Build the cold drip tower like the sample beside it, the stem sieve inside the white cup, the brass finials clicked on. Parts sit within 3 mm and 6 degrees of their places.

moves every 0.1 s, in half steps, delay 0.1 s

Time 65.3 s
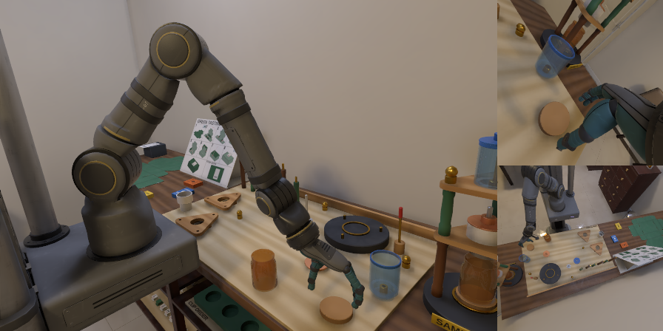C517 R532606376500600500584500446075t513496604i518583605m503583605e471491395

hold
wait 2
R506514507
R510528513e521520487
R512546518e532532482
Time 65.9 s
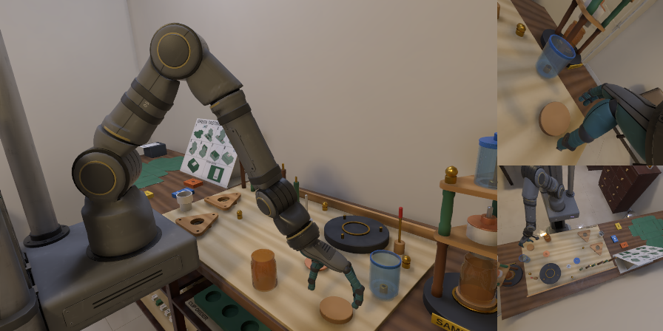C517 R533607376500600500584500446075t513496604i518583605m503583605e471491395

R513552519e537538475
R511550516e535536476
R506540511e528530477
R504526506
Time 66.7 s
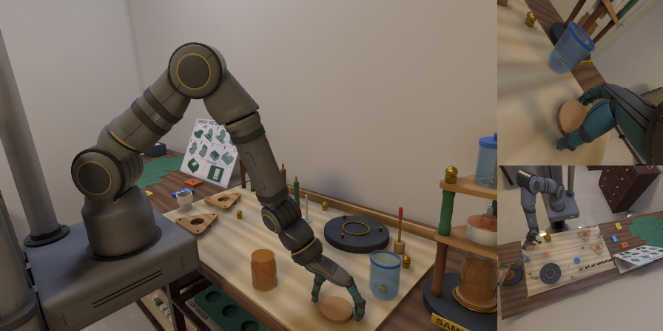C517 R535617379500600500584500446075t513496604i518583605m503583605e479499391

Rt500504500i500497500m500497500
R501500498t500509500i500492500m500492500
Rt500513500i500488500m500488500
Rt500512500i500489500m500488500
R500500500t500502500i500500501m500501500
R500498500t500507501i500499501m500502500
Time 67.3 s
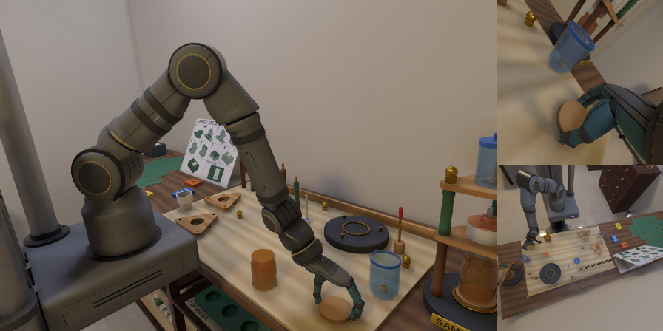C517 R535617379500600500584500446060t513503604i518575605m503575605e479499390

R500488500t500512500i500496500m500500499
R500476504500498500500i500494500m500497500
R504468526500492500500i499492500m500496500
R509466554500486500500m500495500
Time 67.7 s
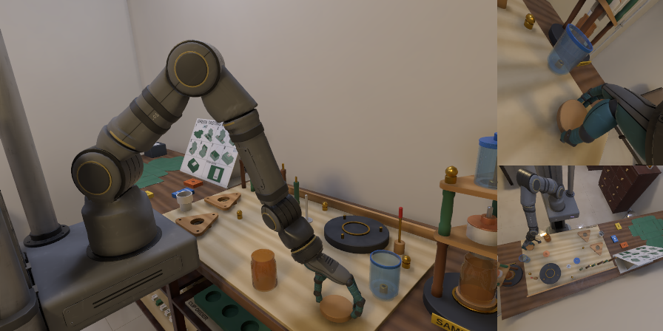C517 R535615379500600500584500446059t513505605i518576606m503577605e478498391

R518466591500480500500
R528468618500476500500t501510500
R540470636500474500500
R550470643500474500500
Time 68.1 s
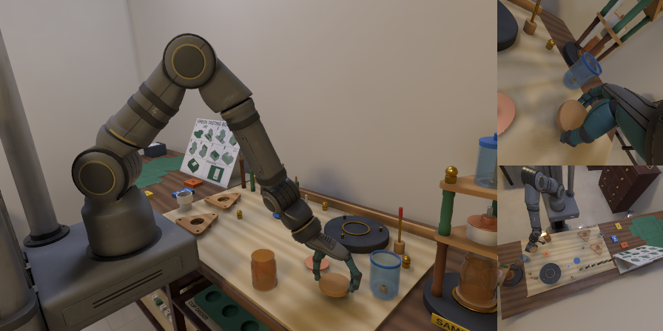C517 R537610393500600500589500455059t513504605i518576606m503576605e475495396

R562468641502472501500
R572466639502472501500
R578466635502472501500
R581468632500472500500
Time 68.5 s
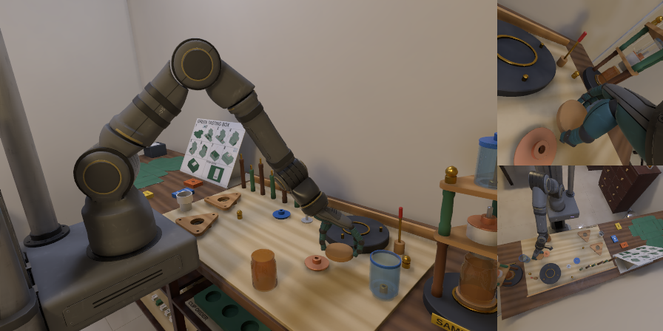C517 R547605415500600500595500469059t513504605i517576606m503576605e475496404

R580478634500470500500
R579490632500470500500
R572510619500472500500
R562524602501474498500
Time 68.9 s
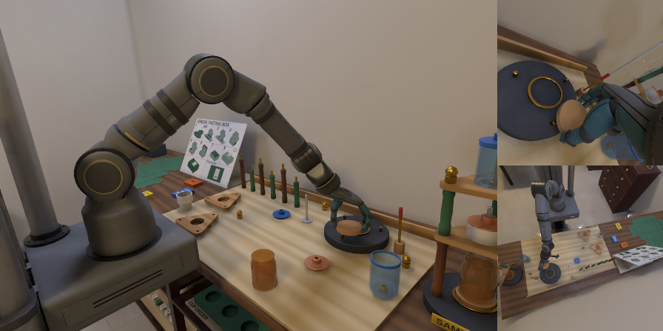C517 R559602436500600500599500484059t513504605i517576606m503576605e480502408

R547530576501480498500
R532528551501486498500
R518518528t499511500
R510510513
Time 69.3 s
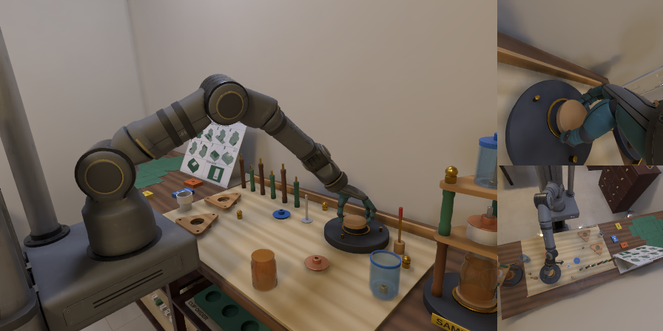C517 R566606447500600500600500494059t513504605i517576606m503576605e486513412

hold
hold
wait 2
R501502498
R501506498
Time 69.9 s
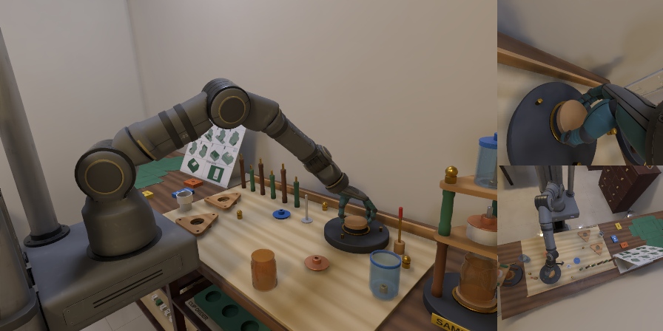C517 R567607449500600500600500495059t512504605i517576606m503576605e486515412

R501510498
R503514499
R502514501
R500514500
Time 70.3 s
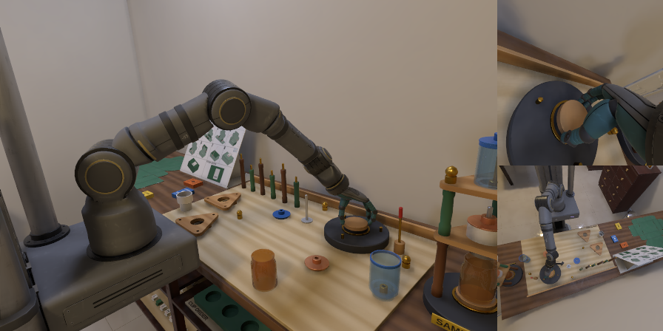C517 R567608449500600500600500495059t512504605i517576606m503576605e487516413

R500514500
hold
R500506500
hold
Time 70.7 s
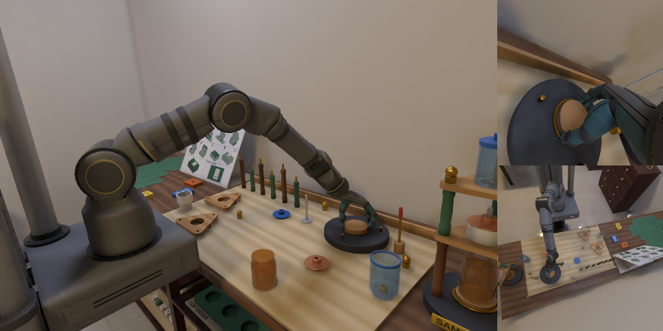C517 R567611449500600500600500495059t512504605i517576606m503576605e487518413

hold
Rt501506500i500496500m500498500
R500500500t500501500i500499500m500499500
R500498500t500499500i500501500m500501500
R501494498t500499500i500502500m500502500
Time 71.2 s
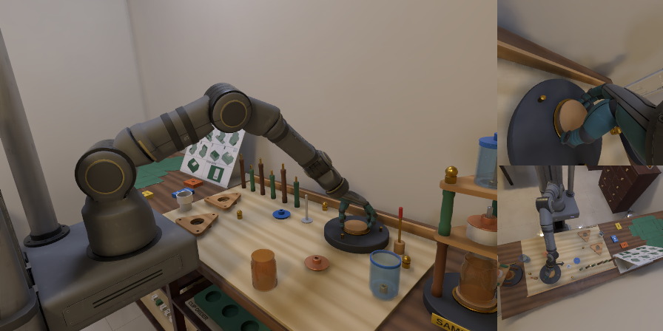C517 R567611449501600500600499495060t512504604i518576606m503576605e487518413

R501482498t500498500i500503500m500503500
R501468498502498501500t500498500i500503500m500503500
R499456497500490500500t500494500i500505500m500505500
R497448497500480500500t500494500e494466464
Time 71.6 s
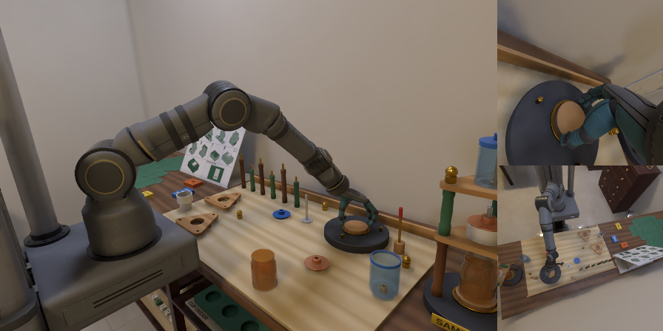C517 R567608449500600500600500495066t512501604i518579606m503580605e487517413

R496436485500470500500
R492426474500460500500
R485424456500454500500t501500500
R477428439500450500500
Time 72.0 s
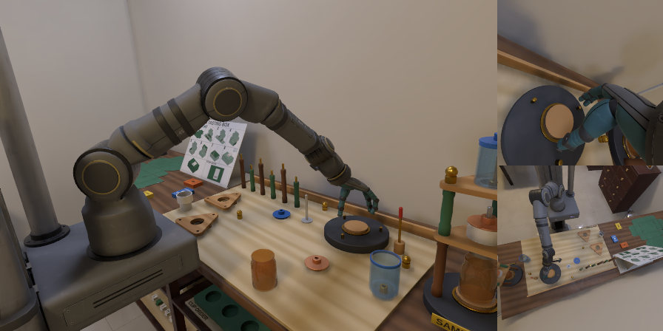C517 R567598446500600500599500512075t512495604i518583606m503583605e485510406

R464438423502448501500
R451448413502448501500
R435460410500448500500
R419472411500448500500e445490353
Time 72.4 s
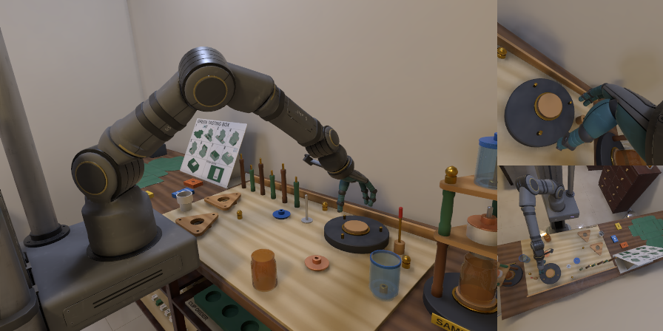C517 R561589435500600500592500538074t513496604i518583606m503583605e482502389

R406486416500448500500e439504352
R395496420502450501500e432520353
R386506427502450501500e426532362
R381512434501448503500
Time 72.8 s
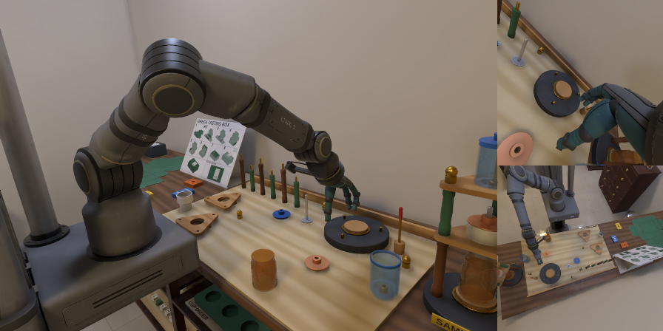C517 R547587421500600500579500562074t513496604i518583606m503583605e473501367

R374518439499448502500
R371520445500448500500
R370522448500448500500
R370524453502450501500
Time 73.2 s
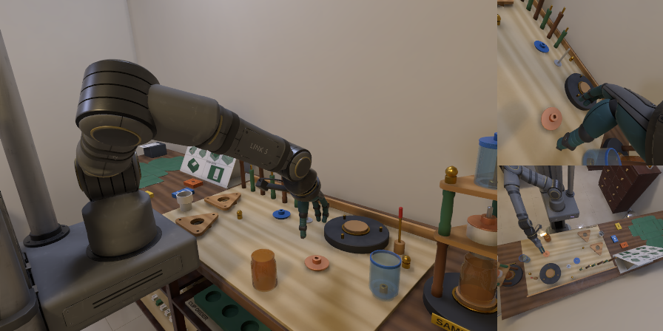C517 R530589412500600500562500579074t513496604i518583606m503583605e460507348

R378524459501454503500e406564432
R393522465501460503500
R417518474501468503500
R442512483501478503500
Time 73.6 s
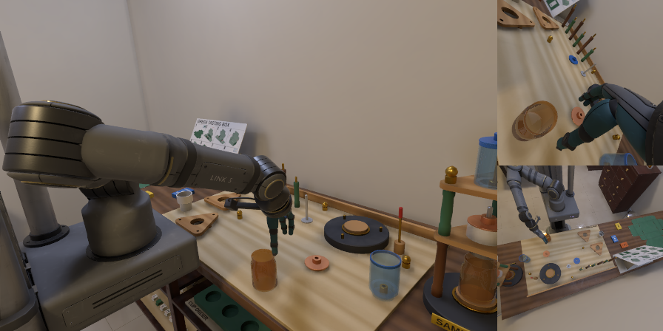C517 R509593404501600500538500593074t513496604i518583606m503583605e445516336

R467508492
R484504497499494502500
hold
hold
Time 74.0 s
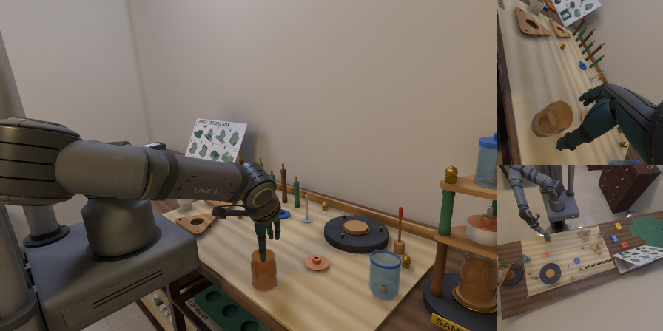C517 R503594402500600500531499595074t513496604i518583606m503583605e439520333

hold
R494516504
R487532505
R482550507
R482556507
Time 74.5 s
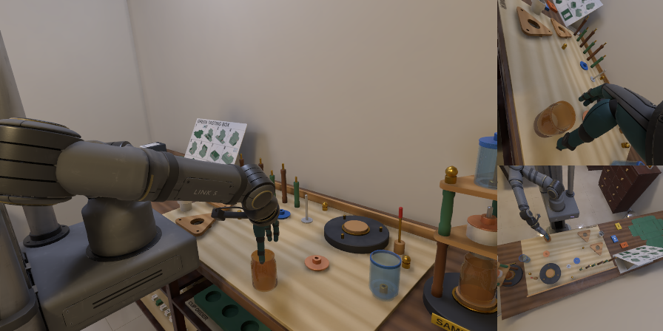C517 R502596403500600500531500595074t513496604i518583606m503583605e439520333

R486552507
R491542505
R495528502
hold
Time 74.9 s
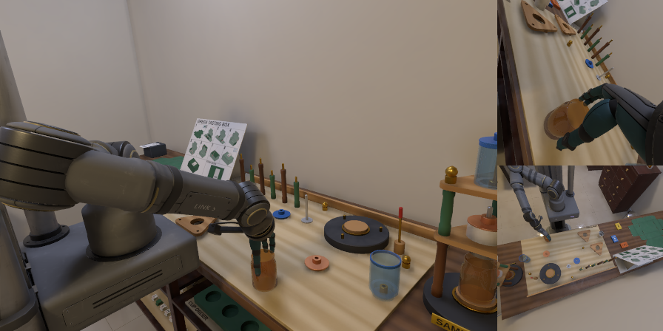C517 R500604403500600500531500595074t513496604i518583606m503583605e442521333

hold
hold
hold
R502500501t500503500i500498500m501497500
R502502501t500509500i500493500m501491500
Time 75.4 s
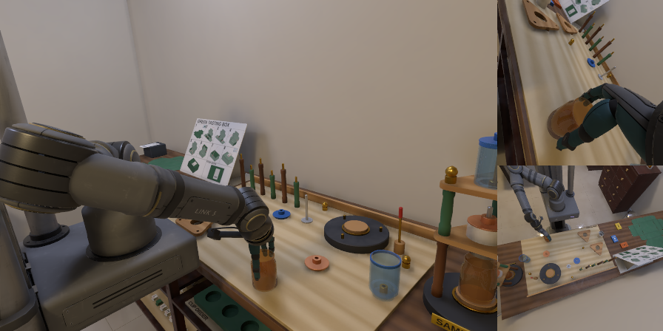C517 R499606403500600500531500595074t513496604i518583606m503583605e442522333

Rt500512500i500489500m500488500
Rt500512500i500490500m500488500
Rt500511500i500490500m500490500
R502498501t499500500i500495500m501500500
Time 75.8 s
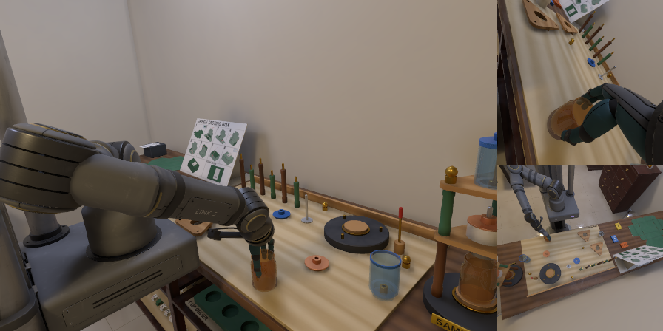C517 R499606403500600500531500595053t513507605i518573606m503572605e442522333

R502488501t500505500i500500499m500499500
R503476503t500511499i500498499m500498499
R517468512500506500500t501516499i500495500m500496499
R535464524500514500500t501514499i500493500m500495499
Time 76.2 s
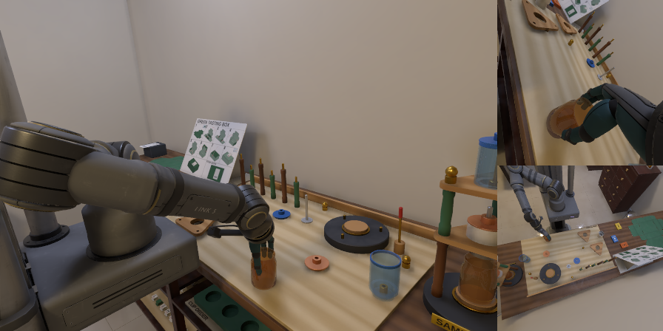C517 R500605403500600500531500595050t513509605i518571605m504571605e442521333

R564462544500522500500t501514499i499490500m500492499e557464530
R588462559500528500500
R606462571500532500500
R614464577501534498500i500492499
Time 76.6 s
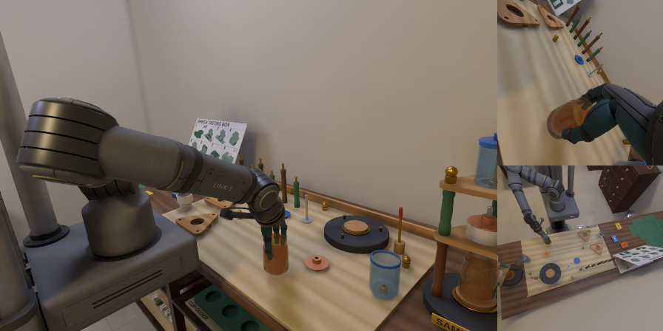C517 R507600408500600500540500592049t513509605i518571606m503571605e449516337

R620464580501534498500
R623468579501536498500
R624470580501536498500
R623472579501538498500e578474609
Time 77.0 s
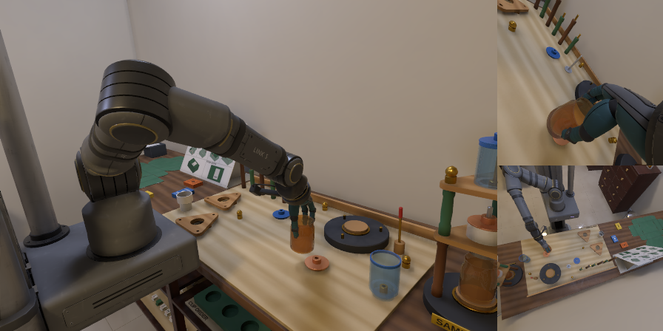C517 R527594422499600500558501582049t513509605i518570605m503570605e464508351

R624474580501540498500
R623480579501540498500
R622490581501542498500
R618502579499542497500
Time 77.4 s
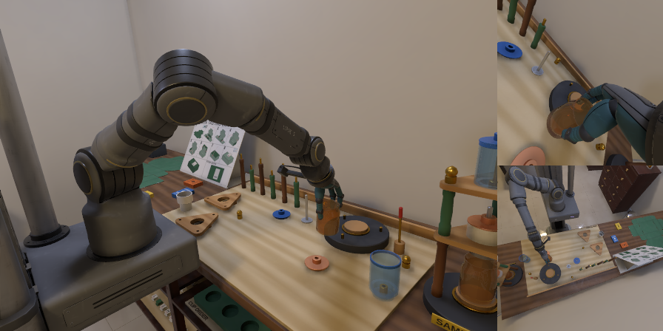C517 R544591433499600500571501570049t513509605i518570605m503570605e476505368

R606512571499538497500
R591518560499534497500
R570518544499526497500
R551518529499518497500
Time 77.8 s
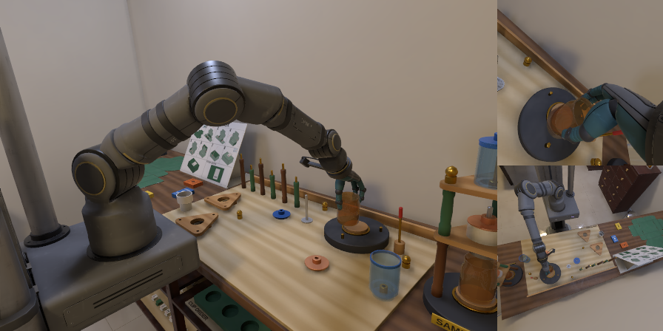C517 R561592445499600501584500554049t513509605i518570605m503570605e485509386

hold
R515506507500506500500
hold
R503500499500502500500
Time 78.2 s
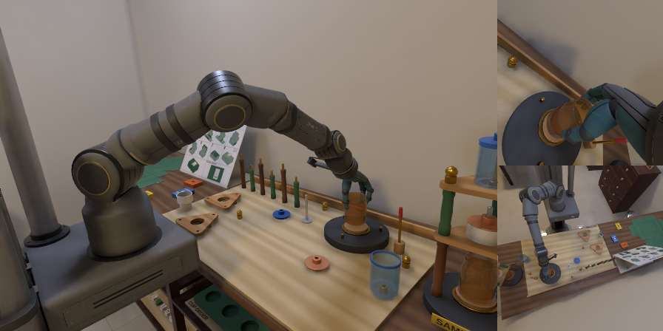C517 R567594449500600500588500547049t513509605i518570605m503570605e488513392

hold
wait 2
R500500500498500499500
R500502500495500496500t500515498e501500503
R499504502494500495500e499498508
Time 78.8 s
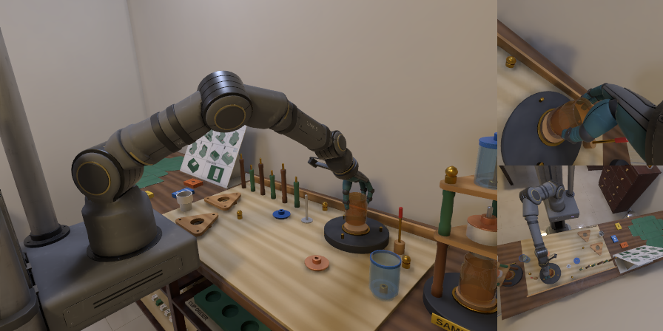C517 R567594448500600500589500546049t513509605i518570605m503570605e488513393

R497506501494500495500e498496510
R497506501494500495500e498494514
R498508499493500497500e498494514
R500510500e499498513
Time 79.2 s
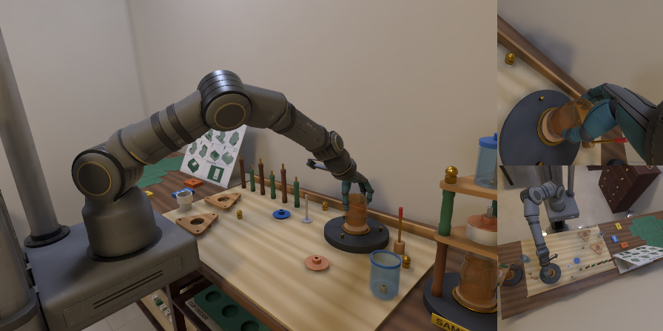C517 R567595448502600497589499546049t513509605i518570605m503570605e488513394

R500514500
R500514500
hold
hold
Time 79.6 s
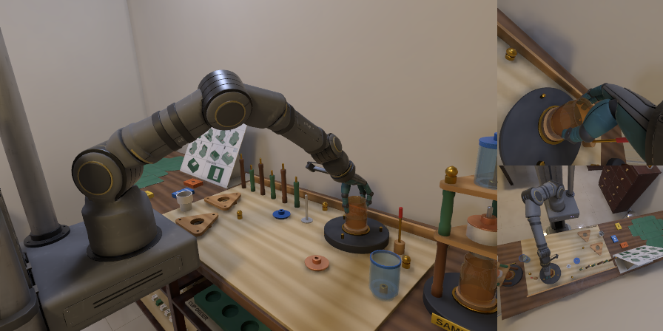C517 R567597448503600495589499546049t513509605i518570605m503570605e488513396

hold
Rt500510499i500495500m500496499
R500500500t500502500i500499500m500499500
R500498500t500499500i500501500m500501500
R500494500t500498500i500501500m500501500
R499476502t500498500i500502500m500502500
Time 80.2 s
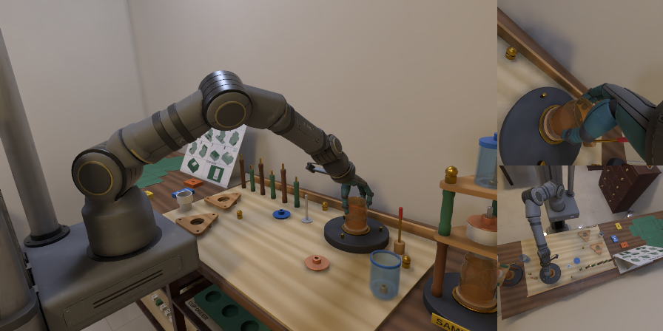C517 R567598448503600495589500546052t513507605i518572605m503572605e488513396

R498458504t500498500i500502500m500502500
R498444504t500493500i500506500m500506500
R496440505t500489500i500510500m500511500
R491450516504500502500m500509500
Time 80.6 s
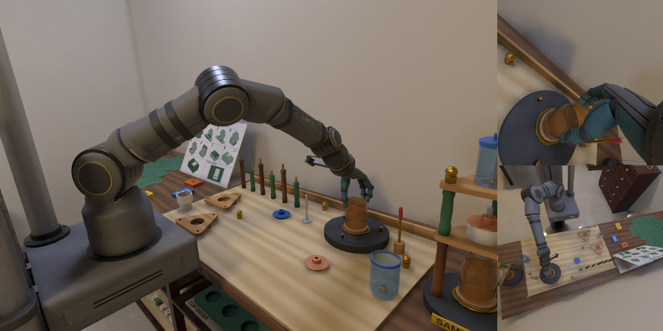C517 R567592449503600495589499546061t513503605i518576605m503576605e487511395

R481462533507500503500
R465474563513500506500
R449478591515500507500
R437482612516500509500e490486537
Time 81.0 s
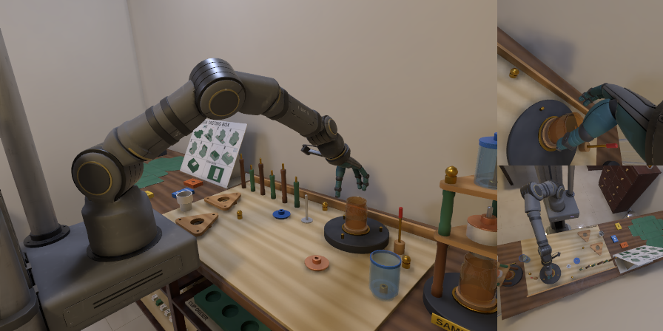C517 R563586455502600499589499546075t513495605i518583605m503583605e485507395

R428486621517500510500e490490542
R427486625517500510500
R425488624517500510500
R422488625517500510500
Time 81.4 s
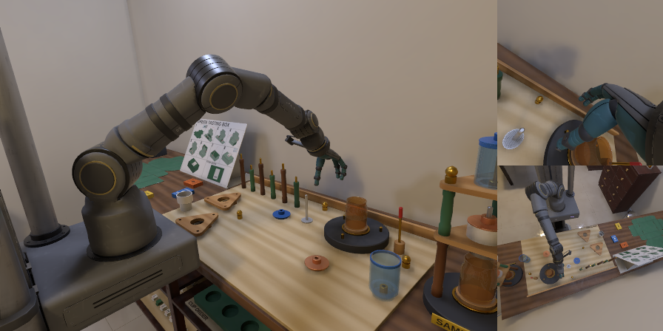C517 R554584471497600507589499546075t513495605i518583605m503583605e483505402

R421488623518500508500
R419488622518500508500
R418488621518500508500e483500554
R416488620517500510500
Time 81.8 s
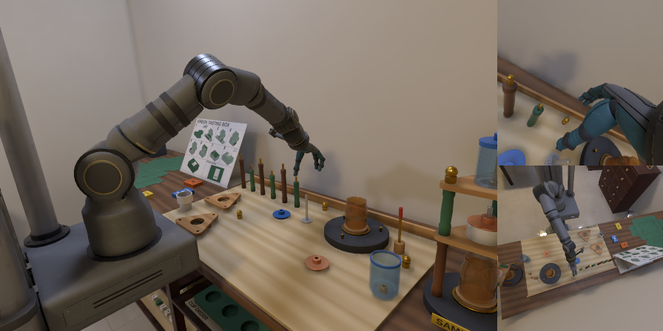C517 R540582493492598517589499546075t513495605i518583605m503583605e480504411

R412488618517500510500
R411486616518500508500
R410486613518500508500
R406486612518500508500
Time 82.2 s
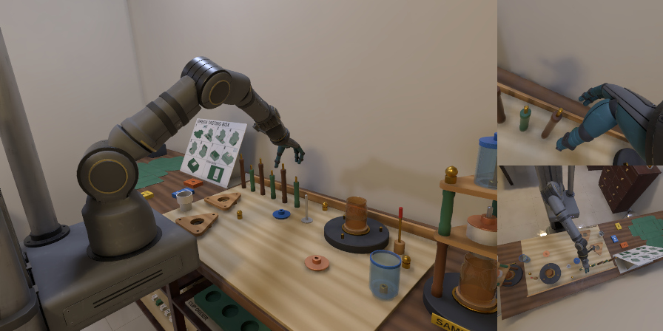C517 R526580512487596526589500546075t513495605i518583605m503583605e477505420

R406488612517500510500
R403490610517500510500e469518559
R403490610517500510500e469522559
R402490607518500508500e465524559
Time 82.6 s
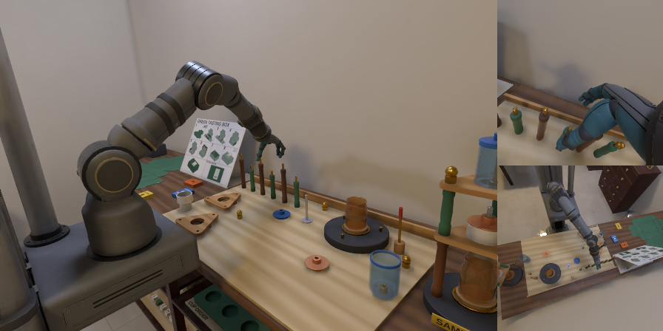C517 R511578530482592535589500546075t513495605i518583605m503583605e472506429

R405490604518500508500
R412492594516500507500
R424492582515500507500
R441494563511500505500
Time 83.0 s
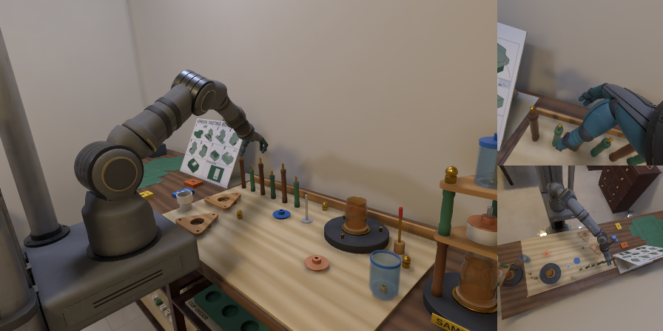C517 R496576546478588543589500546075t513495605i518583605m503583605e467510438

R458494545
R475496526505500502500
hold
hold
